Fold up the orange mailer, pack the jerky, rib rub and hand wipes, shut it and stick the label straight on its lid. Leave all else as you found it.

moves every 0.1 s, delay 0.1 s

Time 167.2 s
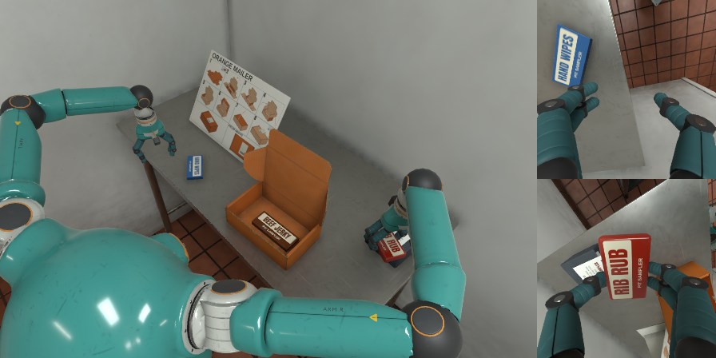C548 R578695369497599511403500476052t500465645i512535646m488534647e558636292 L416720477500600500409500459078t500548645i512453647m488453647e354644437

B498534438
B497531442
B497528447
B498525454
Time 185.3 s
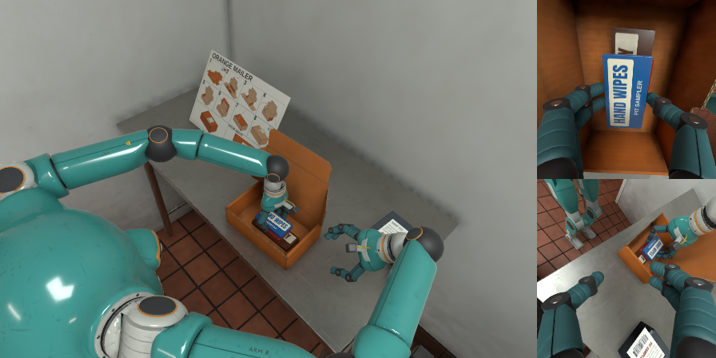C548 R546693364443574536496454589063t500459645i512540646m488540647e534653284 L511729412500600501432501427058t500537645i512462646m488462647e437657420

Lt500503500i500499500m500498500
hold
Lt500502500
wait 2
L500491499
L499480499499500500500
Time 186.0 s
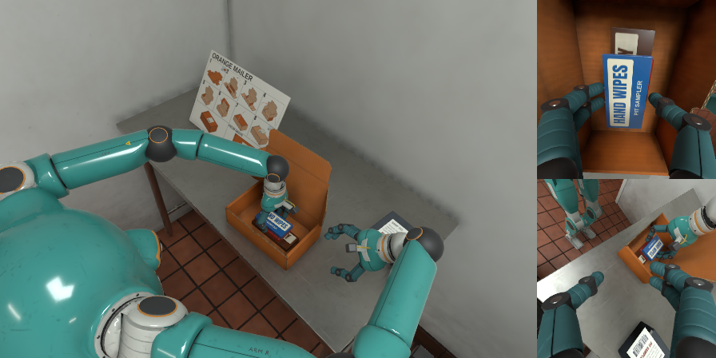C548 R546693364443574536496454589063t500459645i512540646m488540647e534653284 L511728412500600501432501427062t500540645i512461646m488461647e437656420

L499468499
L497461500
L488462501499501499500
L477468502498503497500e475471531
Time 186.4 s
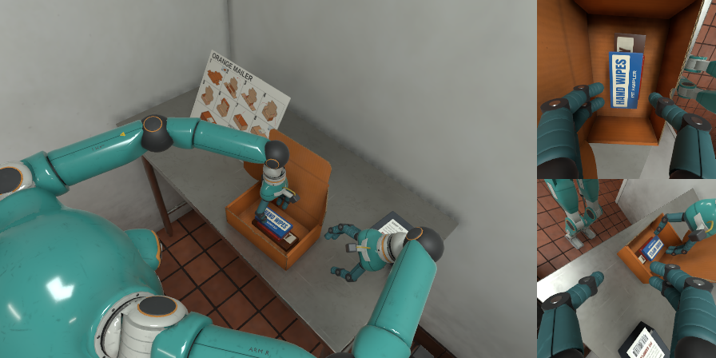C548 R546693364443574536496454588063t500459645i512540646m488540647e534653284 L509713412501600500432501427062t500540645i512461646m488461647e434647425

L464476506497504496500e463473541
L455482508496504495500e454479546
L451486510495505493500e446485546
L450486512495506492500
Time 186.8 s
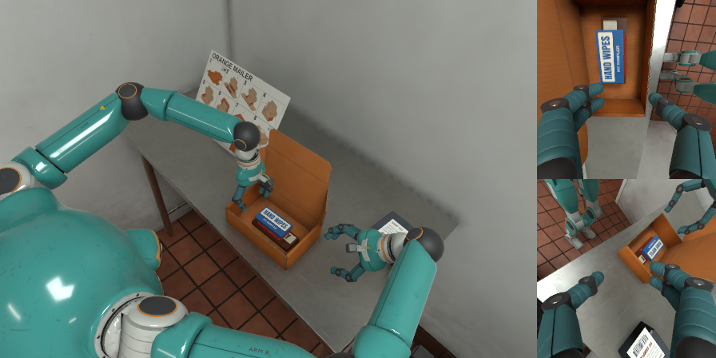C548 R546693364443574536496454589063t500459645i512540646m488540647e534653284 L491704415510599495427504432062t500540645i512461646m488461647e414637444

L453485521494508490500
L457489530492509488500
L461490538491511485500
L463490542490512484500e426516521
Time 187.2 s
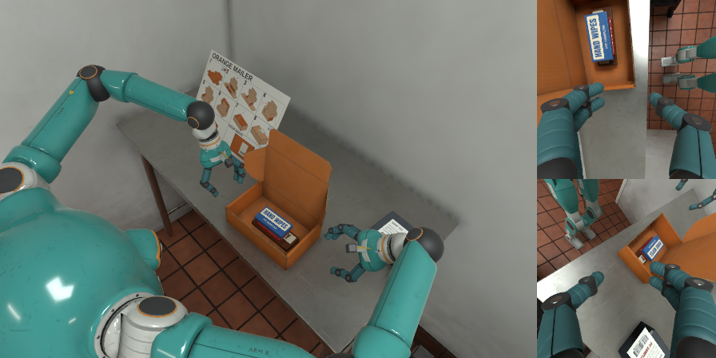C548 R546693364443574536496454588063t500459645i512540646m488540647e534653284 L472698427528594482420512442062t500540645i512461646m488461647e384639459

L465490544490513483500
L466490544490513483500
L472492536492510486500
L480494526494507490500
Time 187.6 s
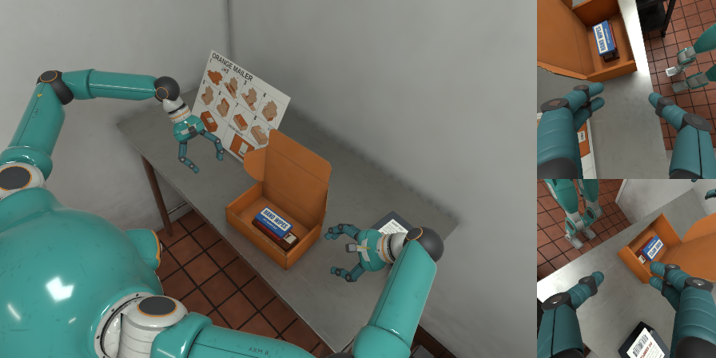C548 R546693364443574536496454588063t500459645i512540646m488540647e534653284 L458693445545582463415525453062t500540645i512461646m488461647e357647462

L490497515497505494500
hold
L500500500
hold
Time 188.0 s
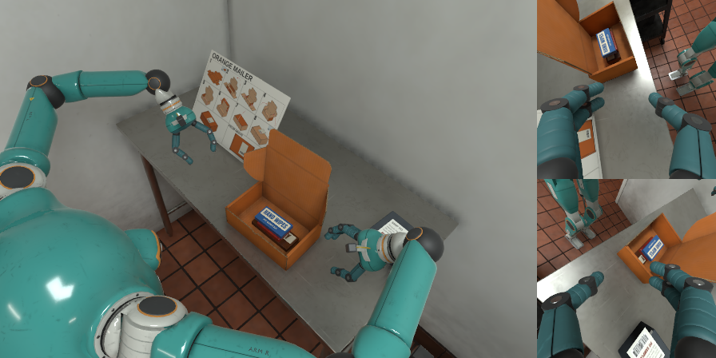C548 R546693364443574536496454589063t500459645i512540646m488540647e534653284 L456692449547578459415529456062t500540645i512461646m488461647e353649462

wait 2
Lt500501501i500499501
Lt500508503i500492502m500492502
Lt500521503i500484502m500481502
Lt500530501i500472501m500470501
Lt500527498i500473499m500473499
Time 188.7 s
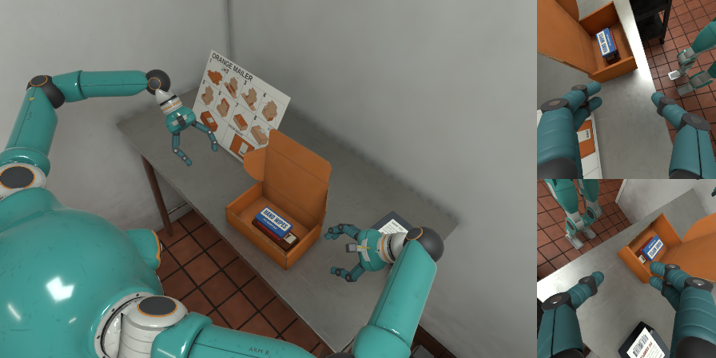C548 R546693364443574536496454589063t500459645i512540646m488540647e534653284 L456692448547578459415529456086t500553648i512450649m488449649e353649462

Lt500515497m500482497
Lt500507498i500491498m500493498
Lt500503499
hold
